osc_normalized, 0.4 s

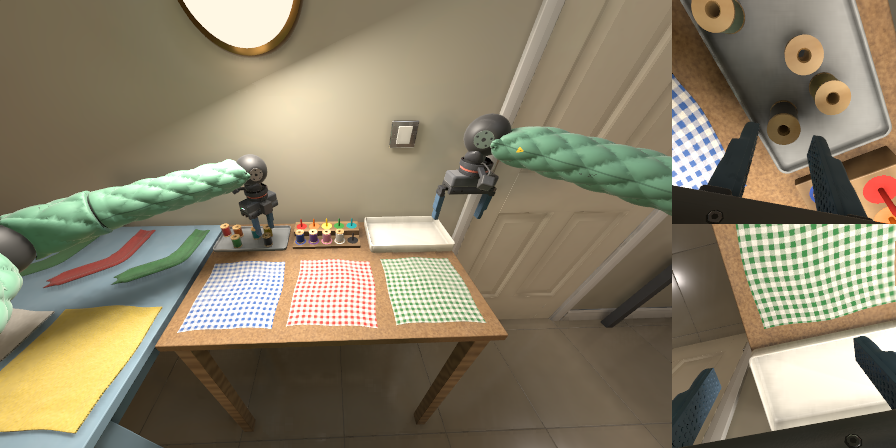R 656 -360 194, 0 0 -100, 0 100 0, 110. L 773 214 76, 0 0 -100, 78 -62 0, 41. Base. Camera 150 -5 533, 81 -3 -58, -4 -100 0

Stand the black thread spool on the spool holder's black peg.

[0.000, 0.000, 0.000, 0.000, 0.000, 0.000, -1.00, -0.006, -0.006, -0.036, 0.000, 0.000, 0.000, 0.25, 0.000, 0.000, 0.000]
